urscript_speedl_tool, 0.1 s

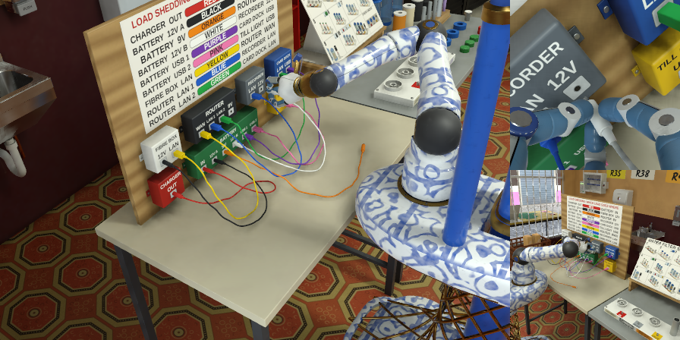R -8 793 1461, -56 44 70, 61 79 -2, 7, tips 0 -10 144, 10 6 145, -10 6 145. Base. Camera 975, -5 60 80, 100 8 0

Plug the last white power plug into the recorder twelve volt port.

speedl(in_tool([0.003, -0.021, 0.036, 0.00, 0.00, 0.00]), a=5)
rq_move(247)
set_thumb([0.000, 0.040, -0.025])
set_index([0.015, -0.030, 0.010])
set_middle([-0.020, -0.030, 0.010])
set_base([0.000, 0.000, 0.00])
